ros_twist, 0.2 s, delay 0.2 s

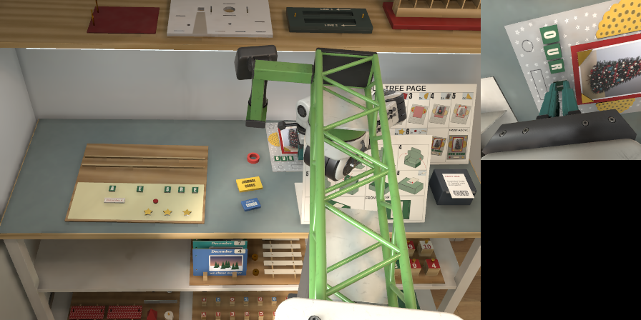R 824 29 823, -1 0 -100, 99 16 -1, 12. Base. Camera -689 161 2225, 72 5 -69, 10 -99 3

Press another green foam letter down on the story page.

twist: {linear: {x: 0.001, y: -0.001, z: -0.035}, angular: {x: 0.00, y: 0.00, z: 0.00}}
gripper: {position: 0.012}
cmd_vel: {linear: {x: 0.000, y: 0.000}, angular: {z: 0.00}}
